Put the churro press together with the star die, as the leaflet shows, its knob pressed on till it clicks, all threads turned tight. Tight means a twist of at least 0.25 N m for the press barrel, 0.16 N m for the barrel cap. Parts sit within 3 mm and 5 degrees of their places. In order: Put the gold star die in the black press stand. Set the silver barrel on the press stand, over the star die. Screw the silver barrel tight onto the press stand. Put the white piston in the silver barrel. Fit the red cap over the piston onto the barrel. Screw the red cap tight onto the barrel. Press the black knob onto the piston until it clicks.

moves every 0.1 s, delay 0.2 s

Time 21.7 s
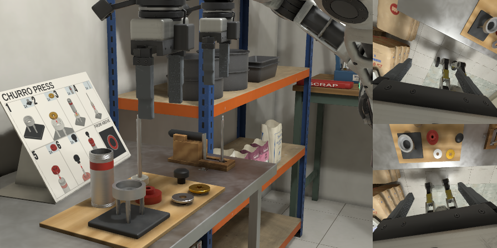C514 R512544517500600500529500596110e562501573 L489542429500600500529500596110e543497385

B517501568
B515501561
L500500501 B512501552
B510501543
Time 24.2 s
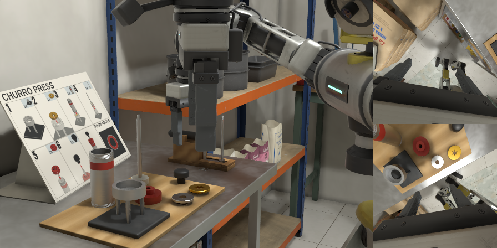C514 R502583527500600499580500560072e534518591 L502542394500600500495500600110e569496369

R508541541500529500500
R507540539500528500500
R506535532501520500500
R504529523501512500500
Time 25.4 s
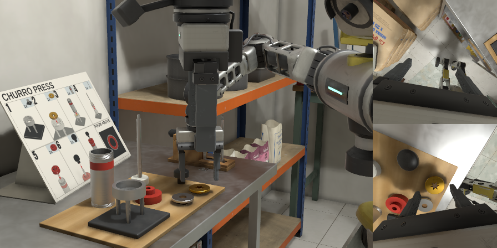C514 R506611551500600500600500509072e549536605 L502542394500600500495500600110e569497370

hold
R500507502
R501514504
R501515504
R501512501
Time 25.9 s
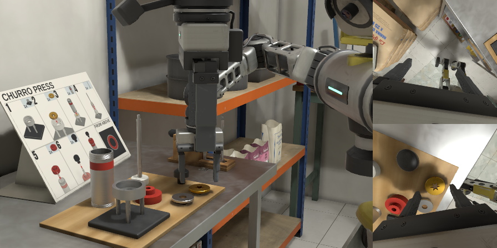C514 R506613551500600500600500509072e549536605 L502542394500600500495500600110e569497370

R500507500
hold
hold
hold
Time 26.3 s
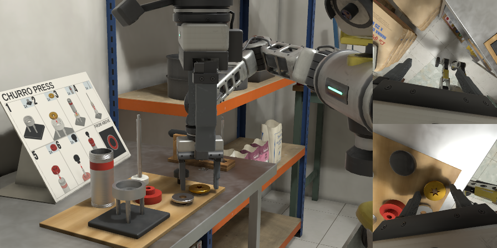C514 R507617552500600500600500509072e549538605 L502542394500600500495500600110e569497370

R500500500500500500475
hold
hold
hold
R500500500500500500492
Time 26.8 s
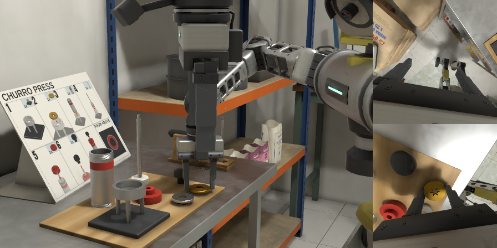C514 R507617552500600500600500509053e549538605 L502542394500600500495500600110e569497370

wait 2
R494487493
R487475485
R476471473
R468472464
R464474459
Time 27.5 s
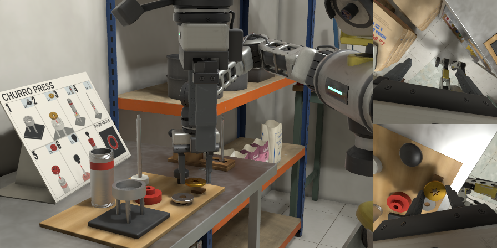C514 R503611548500600500600500509053e546536603 L502542394500600500495500600110e569497370

R463475458e460481462
R463476458
R463475458
R464478458
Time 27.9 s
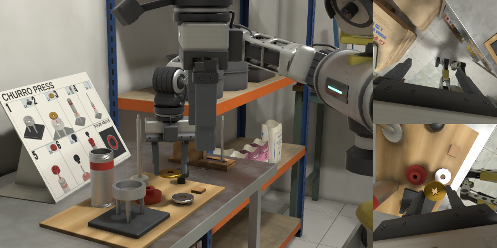C514 R487599530501600500600499509053e528528590 L502542394500600500495500600110e569496370

R465482459
R471495467500500501500
R480507477
R490512489
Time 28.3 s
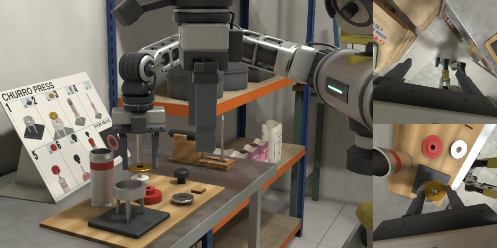C514 R471591512501600500600499509053e515524571 L502542394500600500495500600110e569496370

R496510497
R499506501
R500503501
hold
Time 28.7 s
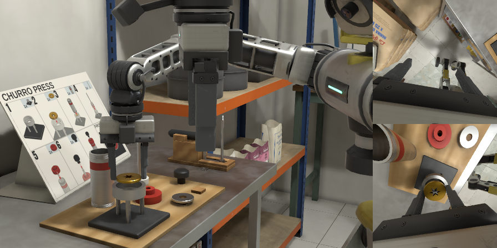C514 R467595508500600500600500509053e511527563 L502542394500600500495500600110e569496370

hold
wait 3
R500502500
R500504500
R500506500
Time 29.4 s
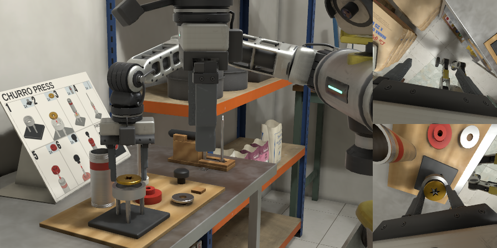C514 R467596508500600500600500509053e511528563 L502542394500600500495500600110e569496370

R500506500
R500504500
hold
hold
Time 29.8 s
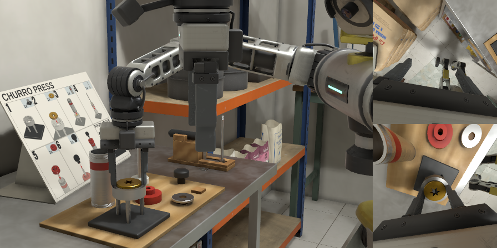C514 R467598508500600500600500509053e511528563 L502542394500600500495500600110e569496370

R500500500500500500511
hold
hold
hold
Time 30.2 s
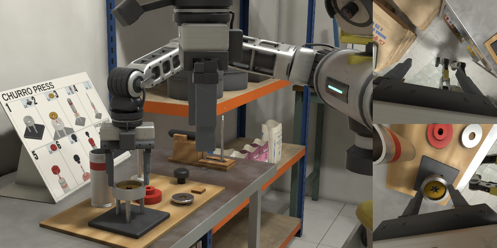C514 R467598508500600500600500509064e511529563 L502542394500600500495500600110e569496370

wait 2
R494489509500492500516
R487477519500484500500
R478471530500477500500
R472471538500471500500
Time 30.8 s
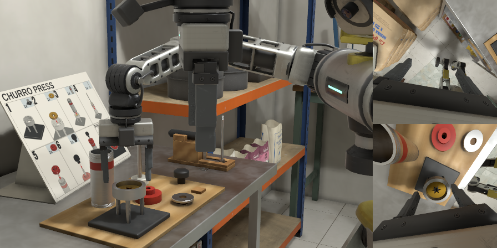C514 R465595510500600500598500517080e511528564 L502542394500600500495500600110e569496370

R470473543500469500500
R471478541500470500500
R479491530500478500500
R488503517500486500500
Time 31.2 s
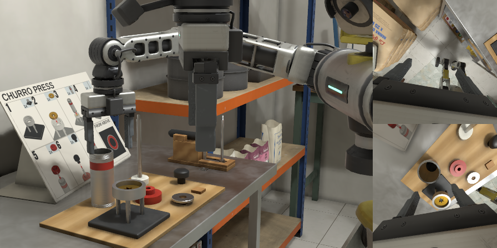C514 R454583527500600500583500556080e513526568 L502542394500600500495500600110e569496369

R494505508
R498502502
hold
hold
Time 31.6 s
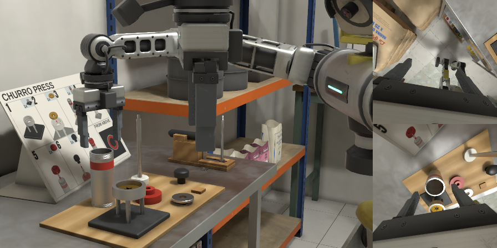C514 R449583534500600499572500570080e513528568 L502542394500600500495500600110e569496369

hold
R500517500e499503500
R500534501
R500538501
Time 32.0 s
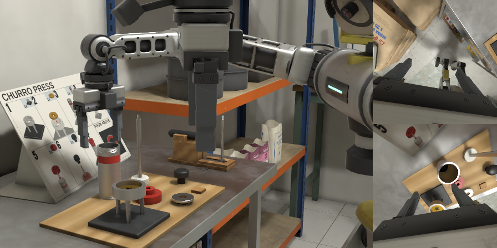C514 R449584534500600500572500569080e513528568 L502542394500600500495500600110e569496369

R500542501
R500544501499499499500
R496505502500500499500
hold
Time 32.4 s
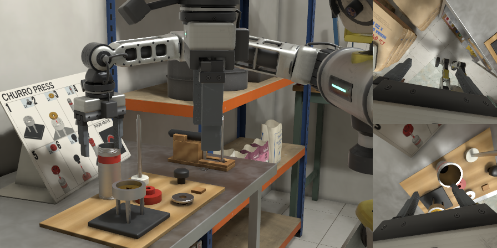C514 R449588533500600503572498569080e512529566 L503542393499600500495500600110e569496369

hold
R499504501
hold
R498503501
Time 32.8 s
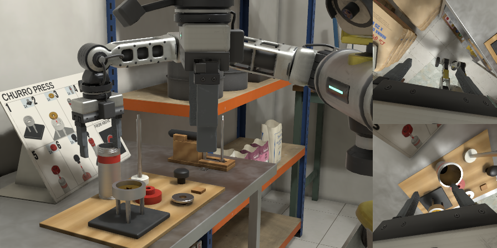C514 R449588534502600504572496569080e511529565 L502542394500600500495500600110e569496370

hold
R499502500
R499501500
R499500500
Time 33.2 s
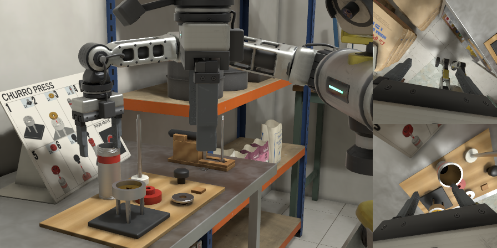C514 R449588534501600503572497569080e512529565 L502542394500600500495500600110e569496370

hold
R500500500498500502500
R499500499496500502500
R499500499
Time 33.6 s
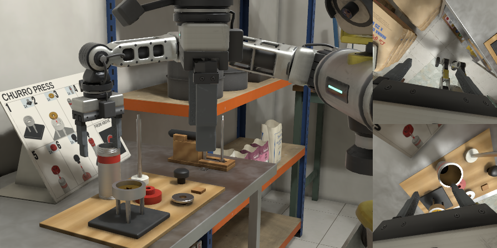C514 R449588534501600503572498569080e512529566 L502542394500600500495500600110e569496370

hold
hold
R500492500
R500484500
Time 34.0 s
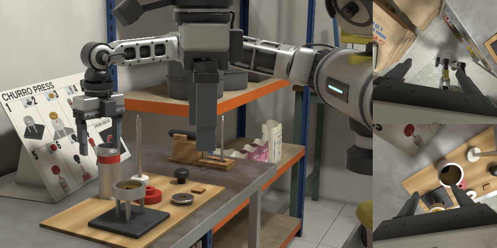C514 R449587534499600500572501569080e512529567 L502542394500600500495500600110e569496370

R500486499
hold
R500499500
hold
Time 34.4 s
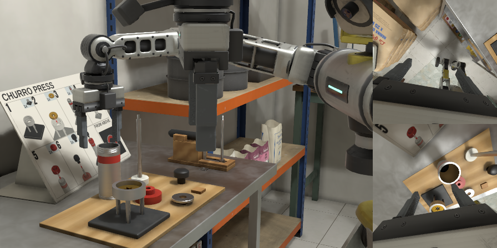C514 R449583533499600499572501569080e513527567 L502542394500600500495500600110e569496369

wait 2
R503493517500495500500
R506488532500490500500
R507497533500489500500
R505509523500490500500
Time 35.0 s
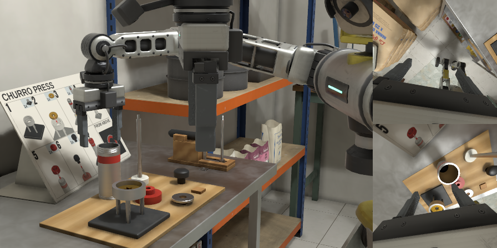C514 R449582536499600499570501571080e514527569 L502542394500600500495500600110e569496369

R502510511500493500500
R501504504
hold
R500500500
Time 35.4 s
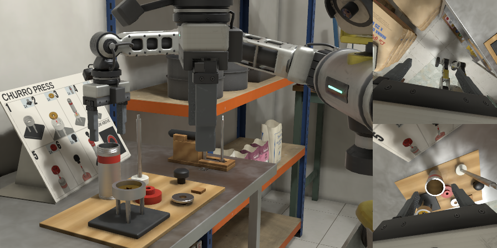C514 R451583546499600499559501581080e518528576 L502542394500600500495500600110e569496369

hold
hold
R500518499
R499535499
R500539500e498514501
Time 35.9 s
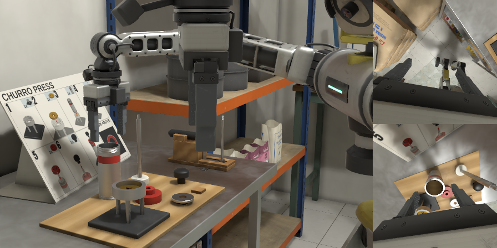C514 R451583547499600499559502581080e518528577 L502542394500600500495500600110e569496369

R500531500e497509499
R500517500
hold
R500500500
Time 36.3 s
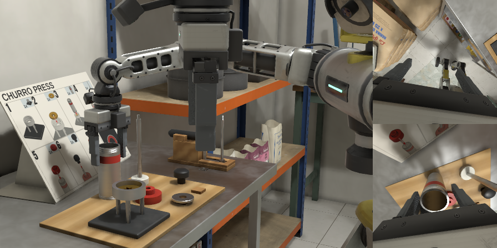C514 R451598546499600499559501581080e517533577 L502542394500600500495500600110e569496369

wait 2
R500500500500500500460
R500500500500500500460
R500500500500500500460
R500500500500500500490
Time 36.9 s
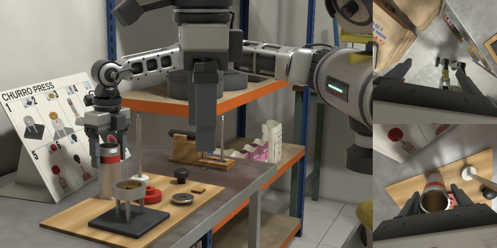C514 R451599546499600499559501581062e517534577 L502542394500600500495500600110e569496369

R500501500500500500490
R500501500500500500490
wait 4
R500490499499493500500
R501478498499485500500
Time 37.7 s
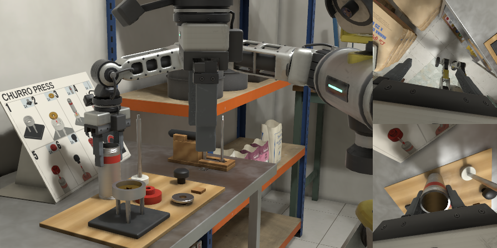C514 R451599546499600499559501581054e517534576 L502542394500600500495500600110e569496369

R503467491500477501500
R507462483500473500500
R511465475500471500500
R513470469500470500500
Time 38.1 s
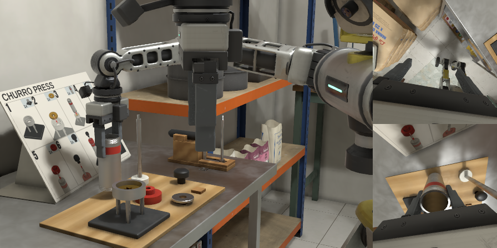C514 R452591545499600499541502591054e517531577 L502542394500600500495500600110e569496369

R515475465500470500500
R515478463500471500500
R516481463500471500500
R516482463500471500500
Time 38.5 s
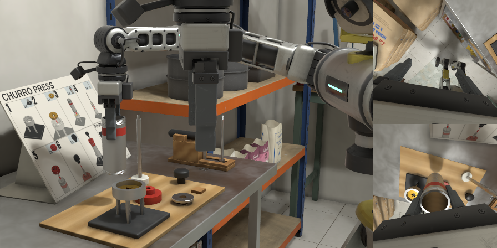C514 R457577532500600499498501600054e517525574 L502542394500600500495500600110e569496369

R516485462500471500500e495490483
R515490464500472500500e495492483
R511500474500480500500e495498488
R507509485500488499500
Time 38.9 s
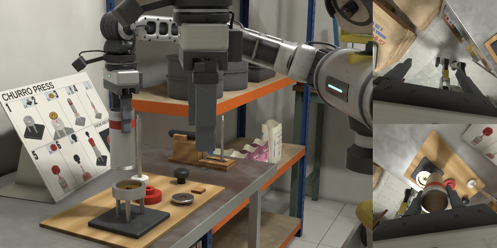C514 R464570516500600499455501589054e514521567 L502542394500600500495500600110e569496369

R503512493
R501510498
R500505500
R500502500
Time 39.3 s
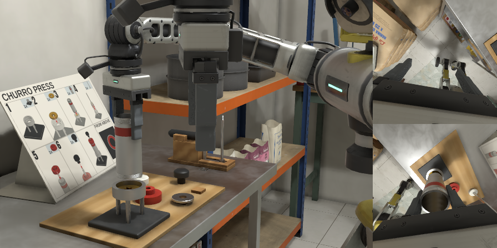C514 R468572508501600499437501577054e512522564 L502542394500600500495500600110e569496369

hold
R500500500
hold
hold
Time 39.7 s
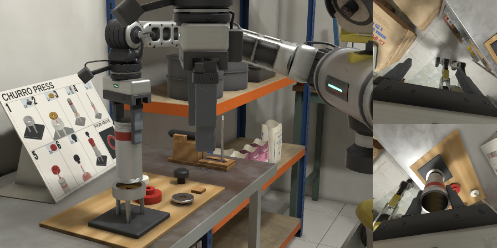C514 R468574507501600499437501578054e512523564 L502542394500600500495500600110e569496369

hold
R499502500
R498506500
R499509500
R500510500
R500507500
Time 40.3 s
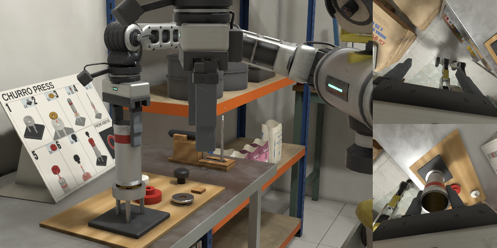C514 R467576507501600499437501578054e512523564 L502542394500600500495500600110e569496369

hold
hold
hold
R499501501499524500500
R499501501499549500500
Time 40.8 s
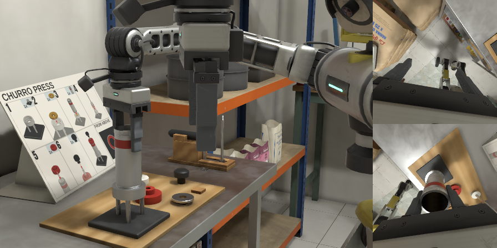C514 R467578507501600500437501578054e512525564 L502542394500600500495500600110e569496369

R499501501499560500500e503493502
R499501501499561500500
R499501501499561501500
R499501501499560501500
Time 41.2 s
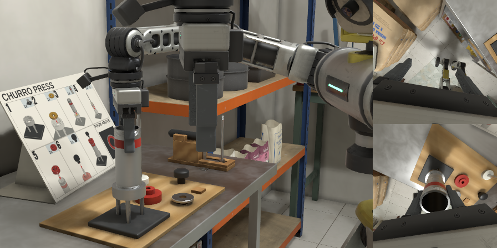C514 R467578508500600499489501599054e512523564 L502542394500600500495500600110e569496369

R500501501500560501500e503492501
R500501501500561501500
R500501501500560501500
R500501501500560501500e503490498
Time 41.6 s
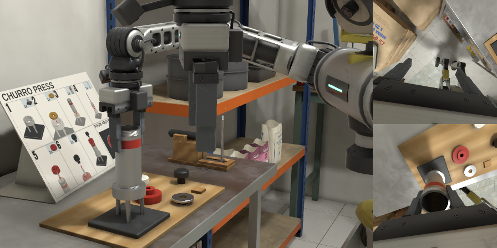C514 R467578508500600499571501570054e513520564 L502542394500600500495500600110e569496369

R500501501500560501500
R500501501501560501500
R501501501501560501500
R501501500501560500500
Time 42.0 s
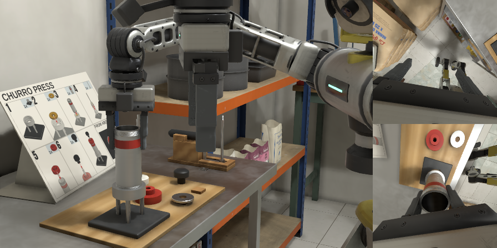C514 R467578508499600500599501487054e514517563 L502542394500600500495500600110e569496369

R501501500501560500500e502490494
R500501500501560500500
R500501500501559500500
R500501500501559500500
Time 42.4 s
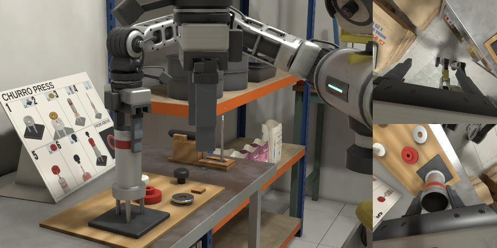C514 R467578508499600500552501414054e515513561 L502542394500600500495500600110e569496369

R500501500501560499500e502490492
R500501500501560499500
R500501500501560499500
R500501500500560499500e501496496
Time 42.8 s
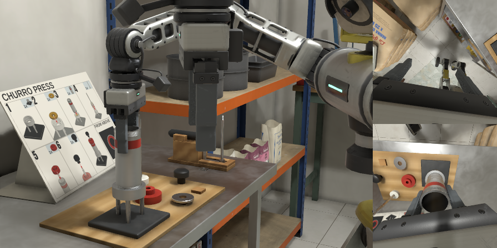C514 R467578508500600501466501406054e516510559 L502542394500600500495500600110e569496369

R499501500500560499500
R499501500500560499500
R499501500500560499500
R499500500500556499500
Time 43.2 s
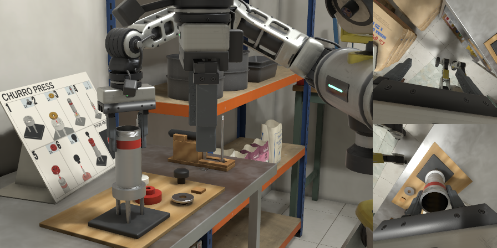C514 R467578507500600500405501468054e517506557 L502542394500600500495500600110e569496369

R499500500500535499500
hold
R499500500499502499500
hold
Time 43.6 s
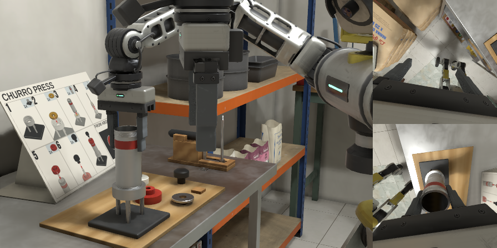C514 R467579507501600500409501541054e518503554 L502542394500600500495500600110e569496369

R500500500500500500500
hold
hold
hold
R500499500500500500500
